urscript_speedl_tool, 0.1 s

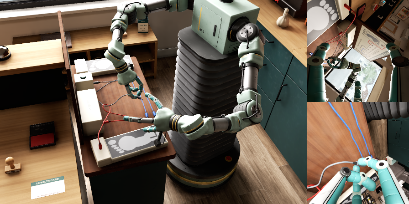R -54 1053 1169, 41 89 -18, 67 -43 -60, 18, tips 0 28 100, 12 3 143, -10 1 142. L -24 891 879, -81 28 52, -59 -42 -69, 142, tips 0 82 147, 71 -41 147, -71 -41 147. Base. Camera 1122, 2 68 73, 100 -3 0

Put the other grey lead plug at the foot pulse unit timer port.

speedl(in_tool([-0.013, 0.000, -0.020, -0.16, -0.31, 0.98]), a=5) # right
rq_move(250) # right
set_thumb([0.000, 0.000, 0.000]) # right
set_index([0.000, 0.000, 0.000]) # right
set_middle([0.000, 0.000, 0.000]) # right
speedl(in_tool([0.000, 0.000, 0.000, 0.00, 0.00, 0.00]), a=5) # left
rq_move(0) # left
set_thumb([0.000, 0.000, 0.000]) # left
set_index([0.000, 0.000, 0.000]) # left
set_middle([0.000, 0.000, 0.000]) # left
set_base([0.000, 0.000, 0.00])
